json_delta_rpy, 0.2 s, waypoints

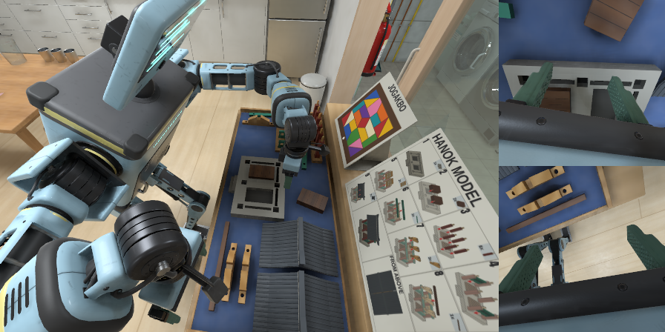R 402 -363 1030, 0 0 -100, -1 -100 0, 110. L 550 53 893, -1 0 -100, -4 -100 0, 72. Base. Camera 549 -438 1506, -18 62 -76, 96 27 -1

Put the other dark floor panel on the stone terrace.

{"right": {"position": {"x": -0.1, "y": -0.1, "z": -0.1}}, "left": {"position": {"x": 48.9, "y": -15.6, "z": -1.1}, "rotation": {"roll": 0.1, "pitch": -0.6, "yaw": -5.0}}, "base": {"forward": 0.0, "left": 0.2, "turn_left": 0.0}}
